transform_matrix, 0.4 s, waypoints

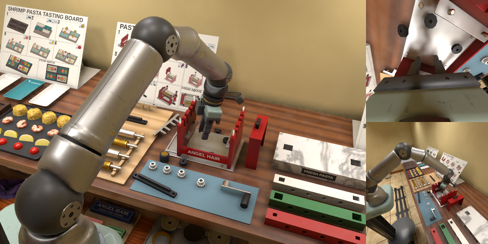R 630 -115 50, -9 15 -99, -87 -50 0, 34. Base. Camera -286 -372 777, 76 28 -59, 35 -94 2
matrix: 0.491 -0.867 -0.086 0.630 -0.854 -0.498 0.148 -0.115 -0.171 0.000 -0.985 0.050; gripper: 0.034
base: 0.000 0.000 0.000

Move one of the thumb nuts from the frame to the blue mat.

matrix: 0.825 -0.561 -0.067 0.596 -0.556 -0.827 0.079 -0.139 -0.100 -0.027 -0.995 0.050; gripper: 0.036
base: 0.000 0.001 0.000
